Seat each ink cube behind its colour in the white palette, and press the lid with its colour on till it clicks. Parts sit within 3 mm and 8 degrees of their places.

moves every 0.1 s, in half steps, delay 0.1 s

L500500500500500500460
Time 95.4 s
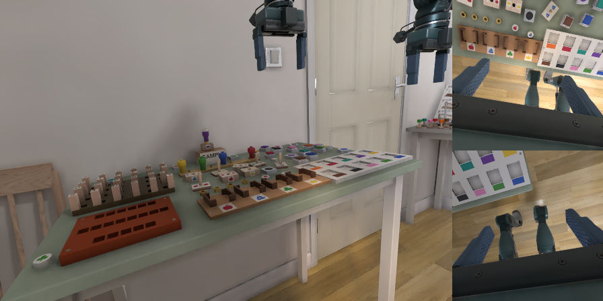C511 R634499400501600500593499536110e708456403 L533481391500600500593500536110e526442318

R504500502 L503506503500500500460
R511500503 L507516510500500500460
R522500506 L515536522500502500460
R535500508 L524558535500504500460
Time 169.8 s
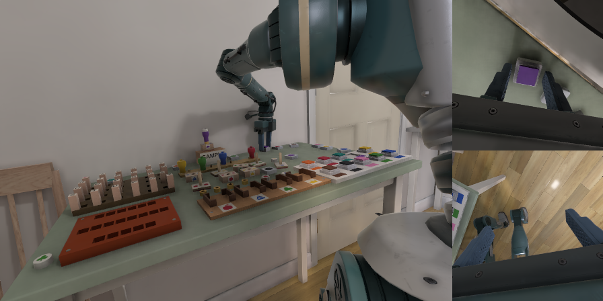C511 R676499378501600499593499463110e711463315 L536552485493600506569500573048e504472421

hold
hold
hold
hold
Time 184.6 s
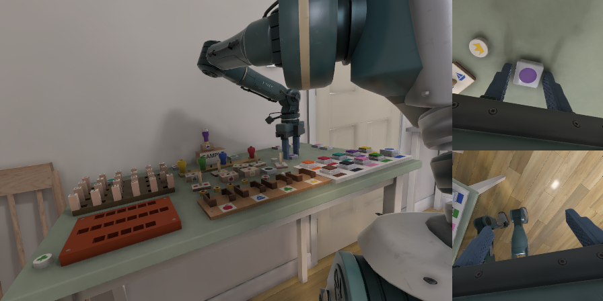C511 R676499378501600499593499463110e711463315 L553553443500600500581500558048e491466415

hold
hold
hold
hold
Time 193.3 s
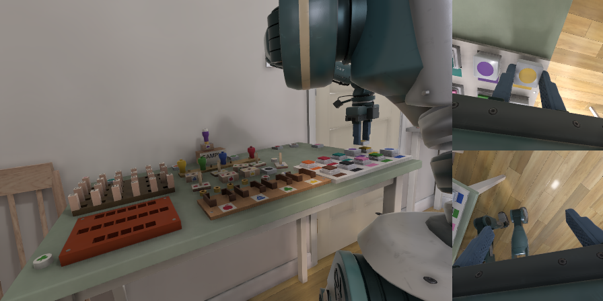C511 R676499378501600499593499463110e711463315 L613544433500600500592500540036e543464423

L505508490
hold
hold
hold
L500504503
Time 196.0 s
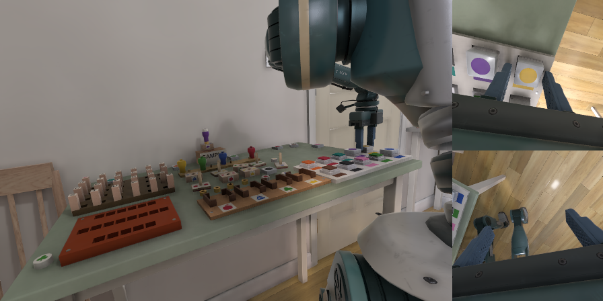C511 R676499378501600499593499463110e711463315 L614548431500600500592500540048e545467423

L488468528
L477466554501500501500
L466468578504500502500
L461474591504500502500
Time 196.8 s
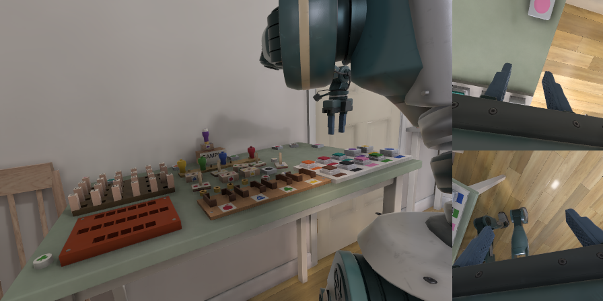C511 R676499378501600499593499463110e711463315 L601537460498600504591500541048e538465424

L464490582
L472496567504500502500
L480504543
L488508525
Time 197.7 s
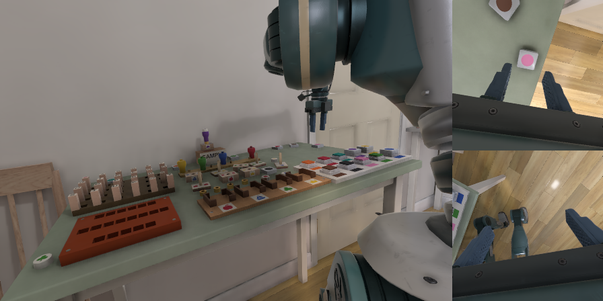C511 R676499378501600499593499463110e711463315 L593536479497600508591500541048e541469424

L496510501
L497526500
L500538500
L500546500
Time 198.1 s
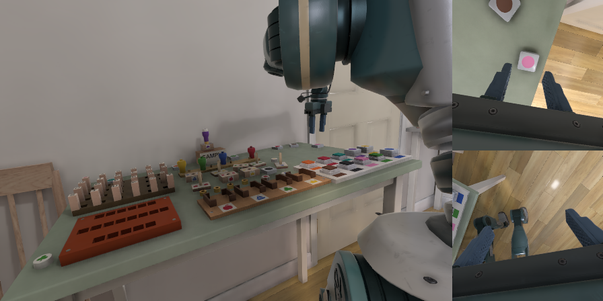C511 R676499378501600499593499463110e711463315 L592539479497600508591500541048e541470424

L500548500
L500544500
L501538499
L500528500
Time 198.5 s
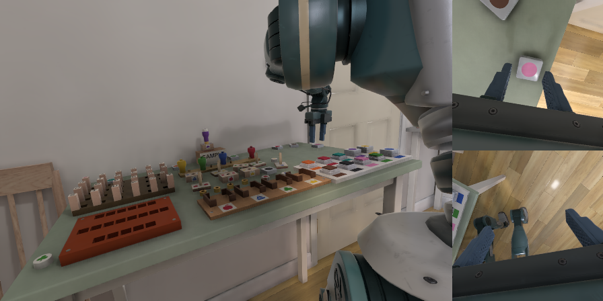C511 R676499378501600499593499463110e711463315 L592549479497600508591500541048e543476424

L500518500
hold
L500502500
L500500500500500500479
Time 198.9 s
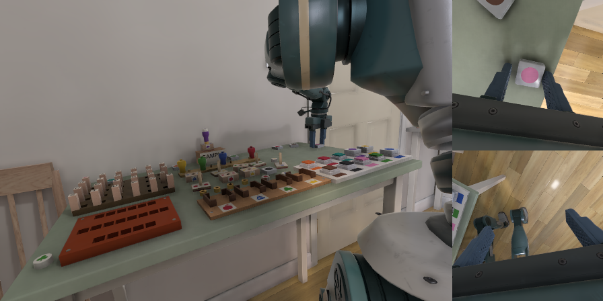C511 R676499378501600499593499463110e711463315 L592553479497600508591500541048e543478423

hold
hold
hold
hold
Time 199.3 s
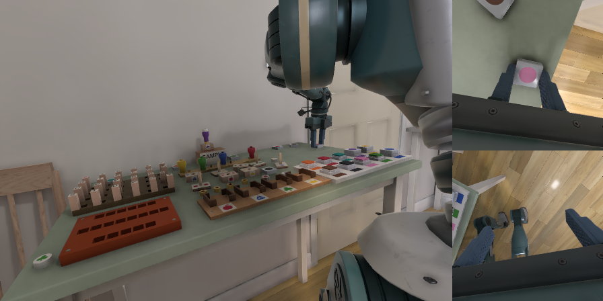C511 R676499378501600499593499463110e711463315 L592553479497600508591500541036e543478423

hold
L501488499
L500474492e490474504
L498464466
L498464436
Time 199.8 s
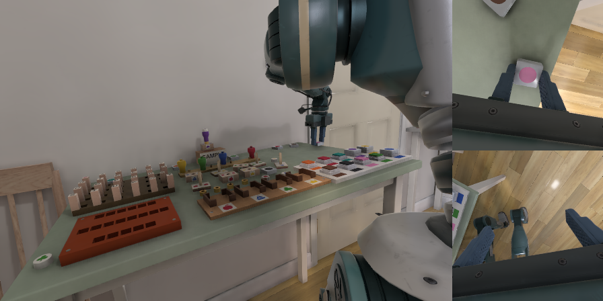C511 R676499378501600499593499463110e711463315 L592549477496600508591500541036e542476424

L499472411
L500482397
L498490390
L497492388497502500500
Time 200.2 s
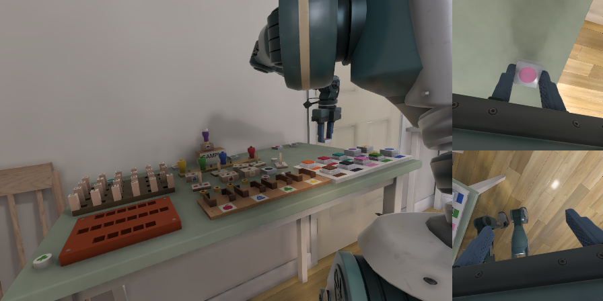C511 R676499378501600499593499463110e711463315 L592544458497600509591499541036e531466424

L498494390e479470495
L498494390
L500492388499500501500
L498494390
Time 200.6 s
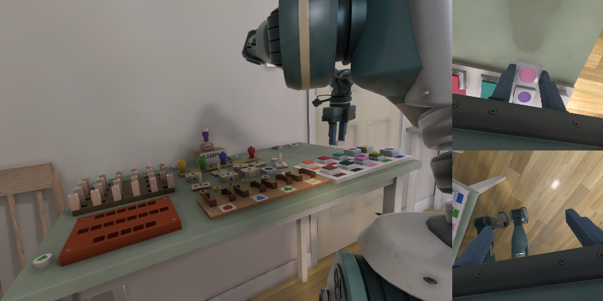C511 R676499378501600499593499463110e711463315 L592542434497600508592500540036e525459423

L498496390
L500498394
L499504405497502500500e527488497
L500512421
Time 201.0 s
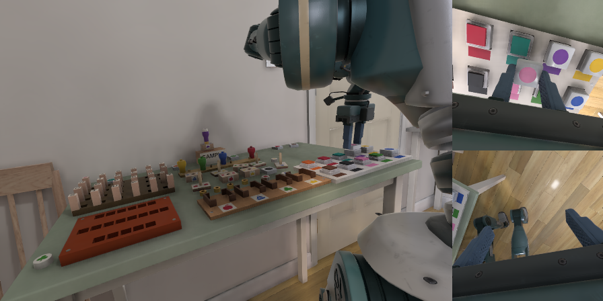C511 R676499378501600499593499463110e711463315 L591542410497600508592500540036e527456423

L499518452
L499520476
L500512492
hold
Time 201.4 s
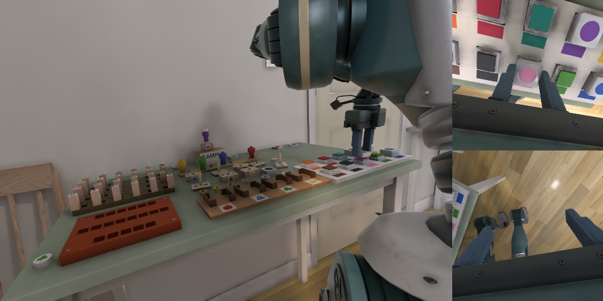C511 R676499378501600499593499463110e711463315 L591545401497600507592500540036e531456423

hold
hold
L500504500
L501508499503500500500
L501510499
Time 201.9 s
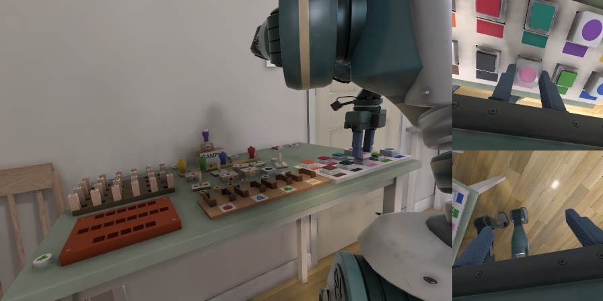C511 R676499378501600499593499463110e711463315 L591546401497600507592500540036e532457423

L501512499
L501514501
L500514500
L500514500
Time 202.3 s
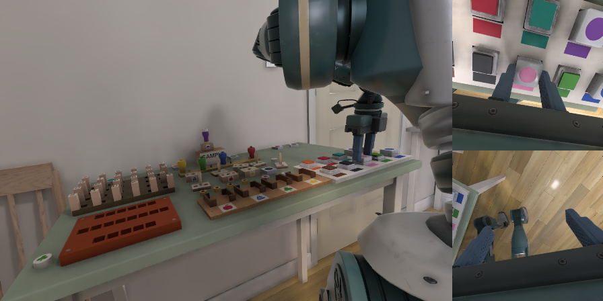C511 R676499378501600499593499463110e711463315 L592548401497600508592500539036e533458423

L500520500
hold
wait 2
L500512500
L500506500
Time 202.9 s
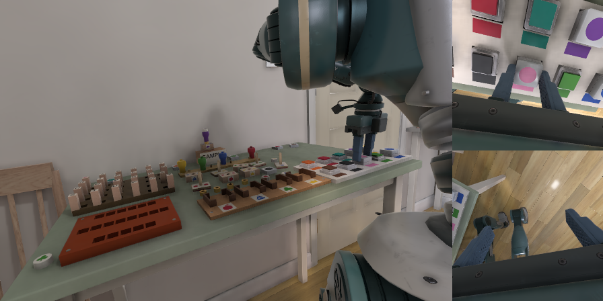C511 R676499378501600499593499463110e711463315 L592548401497600509592500539036e534458423

L500502500
L500502500499500501512
hold
L500500500
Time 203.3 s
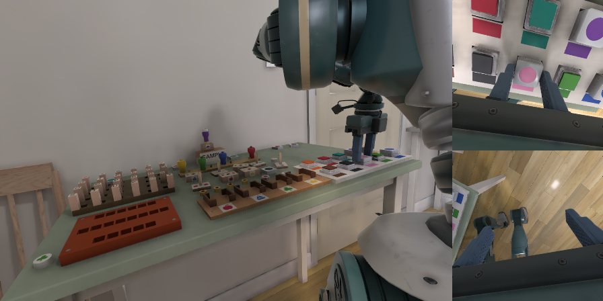C511 R676499378501600499593499463110e711463315 L592548401496600508592500539044e533458423

hold
hold
L500488503
L498478507
L488474528
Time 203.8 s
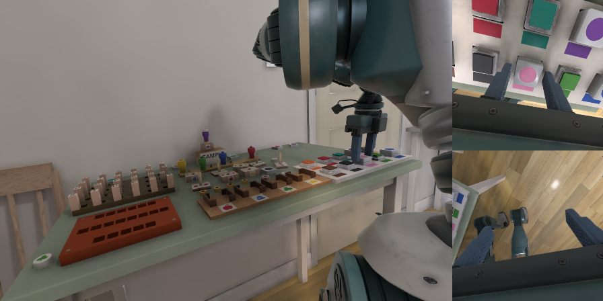C511 R676499378501600499593499463110e711463315 L592547401496600508592501539048e533458423

L474476554500498500500
L464484579500494500500
L460494592500492500500
L458498596500492500500e442502494
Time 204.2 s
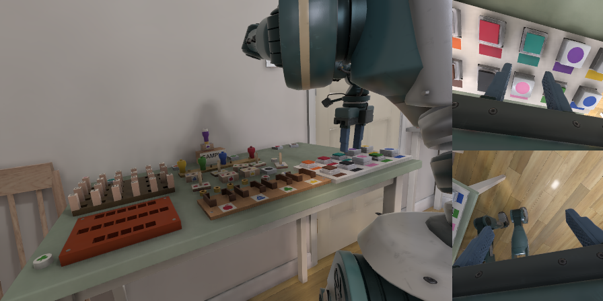C511 R676499378501600499593499463110e711463315 L587542412496600508591500541048e523456423

L457500597501494499500e452502493
L458500596501494499500
L457500595501492501500
L455502596501492501500
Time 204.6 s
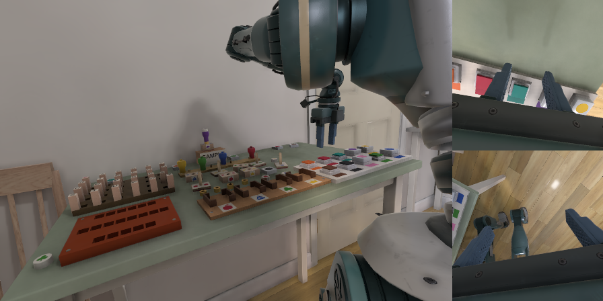C511 R676499378501600499593499463110e711463315 L578542432497600507589500546048e512457421

L458502596500492500500
L457500597500492500500
L457500597501494501500
L458500596503494500500
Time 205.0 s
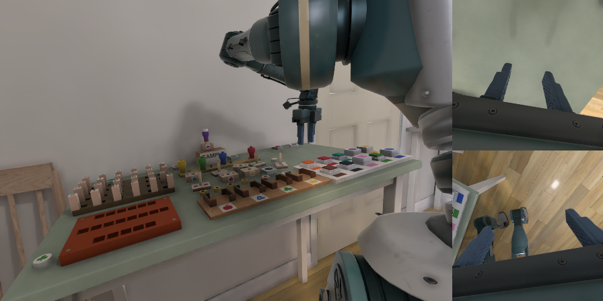C511 R676499378501600499593499463110e711463315 L568542453496600506586500551048e508460421

L460500595503492500500
L460502595503492500500
L460504592500494500500
L463506581500494500500
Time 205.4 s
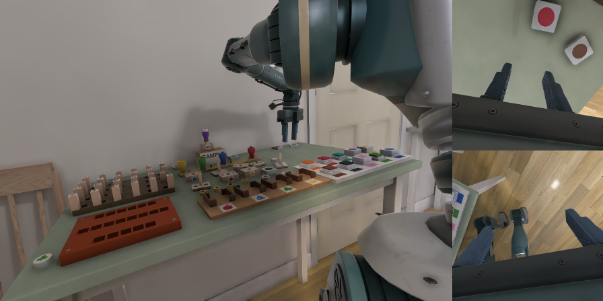C511 R676499378501600499593499463110e711463315 L559543474495600507583500556048e510465422

L471508565
L481512542
L491512522
L497508511
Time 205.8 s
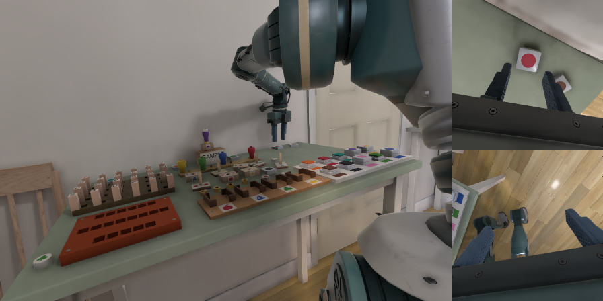C511 R676499378501600499593499463110e711463315 L553545488495600506581500558048e516470424

hold
hold
hold
L494506500
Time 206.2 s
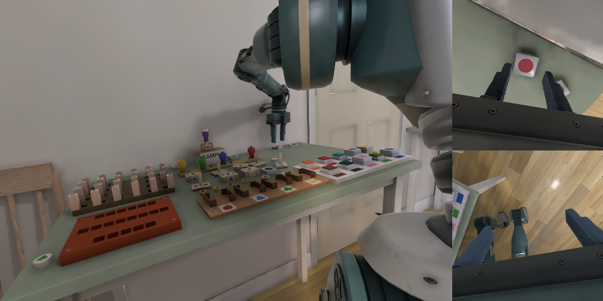C511 R676499378501600499593499463110e711463315 L552546490495600507581500558048e517472424

L493514501
L494520500
L499522499
L500522500
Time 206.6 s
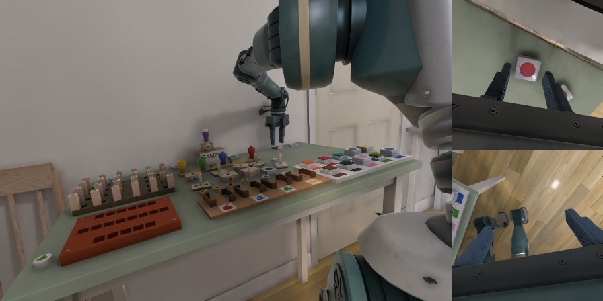C511 R676499378501600499593499463110e711463315 L551549490495600507581500558048e517473424

L501520501
L500516500
L500512500
hold
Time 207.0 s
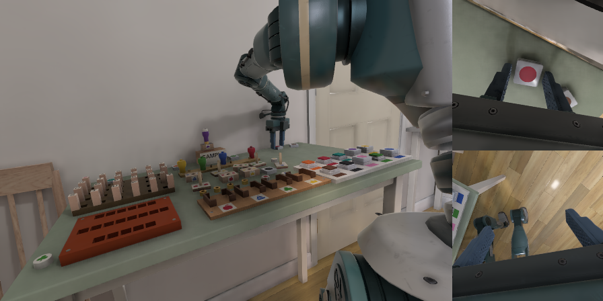C511 R676499378501600499593499463110e711463315 L551553490495600507581500558048e518475424

hold
L500500500500498500478
hold
L500500500500500500500
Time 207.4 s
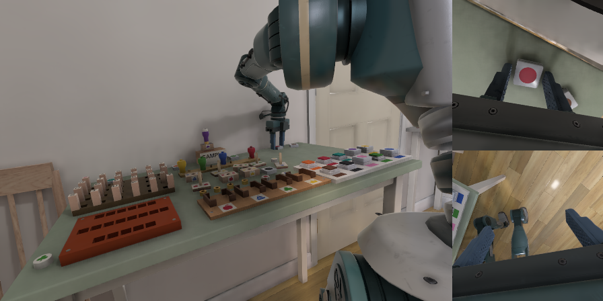C511 R676499378501600499593499463110e711463315 L551553490495600507581500559044e518476424

hold
hold
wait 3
L500488497
L503476489e490476498
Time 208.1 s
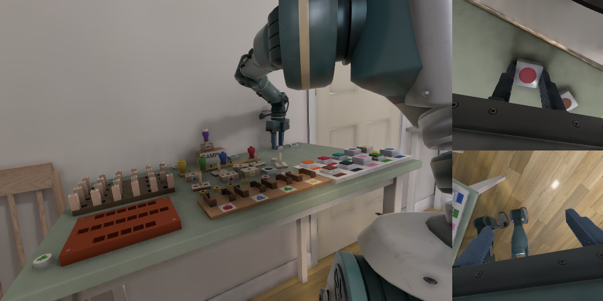C511 R676499378501600499593499463110e711463315 L551553490495600507581500559036e518476424

L508470462500502500500
L515474431500506500500
L520480410500508500500
L524488396497508500500
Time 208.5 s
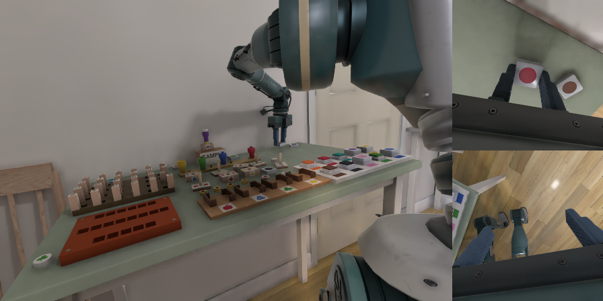C511 R676499378501600499593499463110e711463315 L553548482495600508582500557036e511468423

L525492392497508500500
L525494392499508501500
L525494392499510501500e478476488
L525492392499510499500e482478489
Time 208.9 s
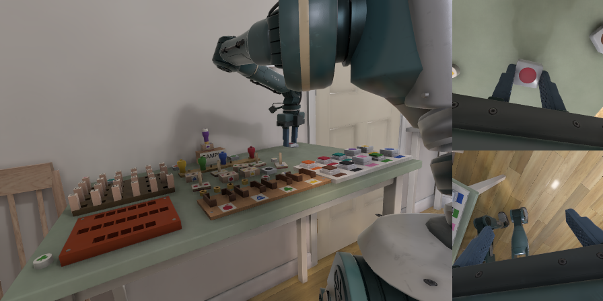C511 R676499378501600499593499463110e711463315 L558545459495600508586500551036e502463419

L525492392499508499500e488484492
L524494393497508500500e496486496
L524496393499510501500
L525496395499510501500
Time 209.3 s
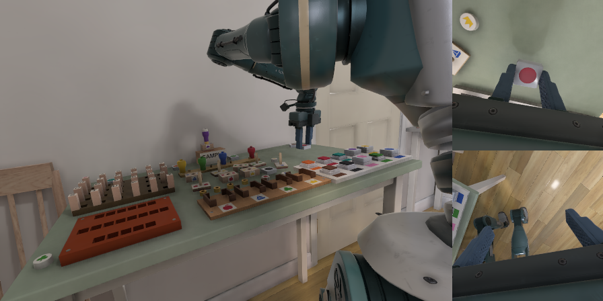C511 R676499378501600499593499463110e711463315 L564544436496600508589500545036e499458418

L523500407497508500500
L517504424499506499500
L512510448
L507512472
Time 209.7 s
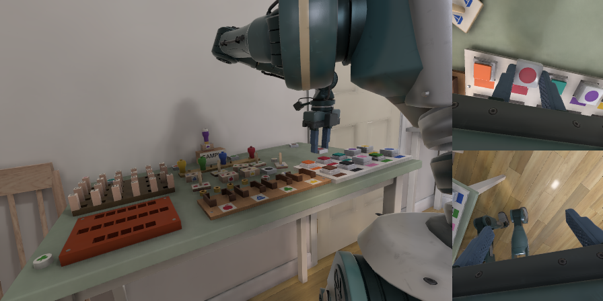C511 R676499378501600499593499463110e711463315 L568544416496600508592500540036e503457419

L503508489
hold
hold
hold
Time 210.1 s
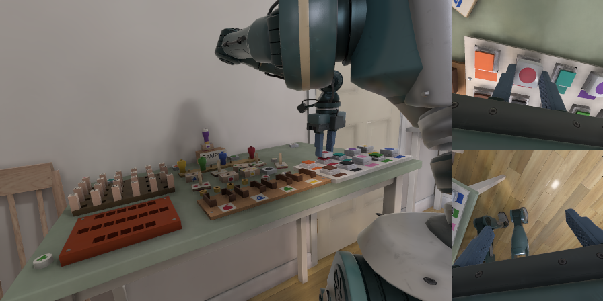C511 R676499378501600499593499463110e711463315 L569545412497600508592500540036e505458420

L500504500
L499508499
L499512499
L499512499
L500512500
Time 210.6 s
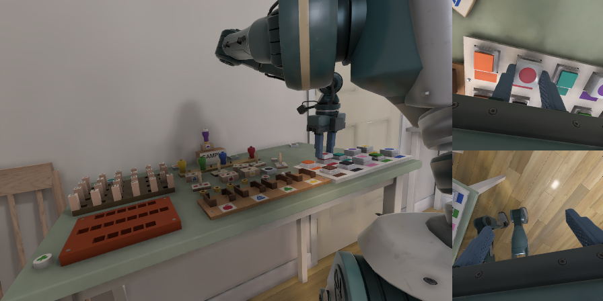C511 R676499378501600499593499463110e711463315 L569547411497600508592500540036e505459420

L501514501
L500514500
L500516500e510502502
L500518500
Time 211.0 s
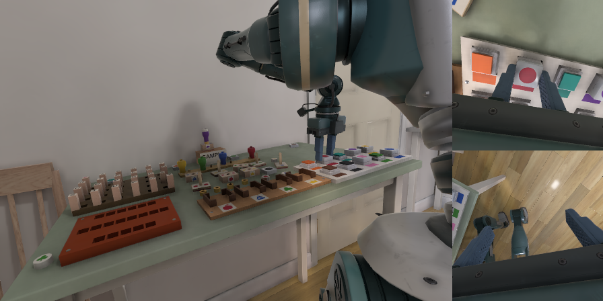C511 R676499378501600499593499463110e711463315 L569548411497600508592500540036e506460420

hold
hold
L500510500
L500504500
L500502500
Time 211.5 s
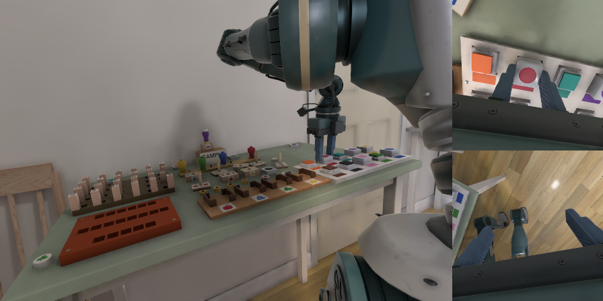C511 R676499378501600499593499463110e711463315 L569548411497600508592500540036e506459420

L501502501500500500512
hold
L500500500
hold
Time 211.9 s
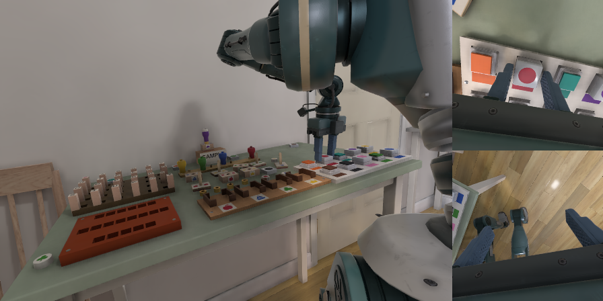C511 R676499378501600499593499463110e711463315 L569548412496600508592500540048e506459420

L500498500
L500488500
L499474501
L490456507499490499500
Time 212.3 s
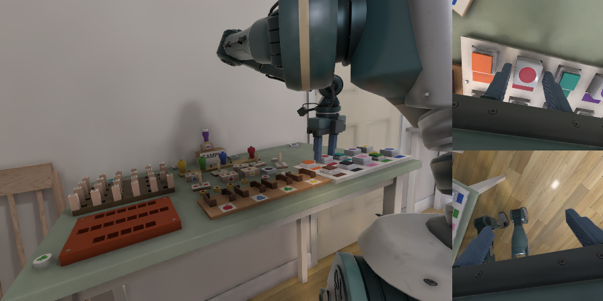C511 R676499378501600499593499463110e711463315 L569547411497600508592500540048e506459420

L480442516499480499500
L466448526499472499500
L455462534499466499500
L446476539499464499500
